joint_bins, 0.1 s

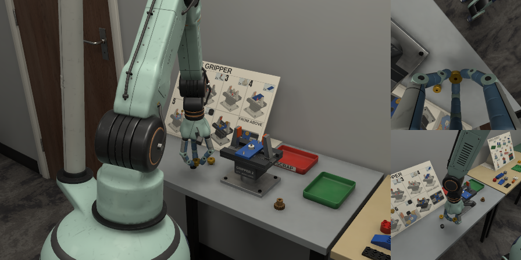R joints -38 29 124 -13 21 -75, 296 251 852, 1 1 -100, -57 82 0, 21, tips 0 -19 146, 16 9 146, -16 9 146. Torso joints 280. Base. Camera -366 -781 1562, 48 75 -44, 83 -55 -3

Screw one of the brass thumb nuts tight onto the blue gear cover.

132 118 128 134 138 94 11 128 129 128 127 127 127 130 128 126 128 128 128 128
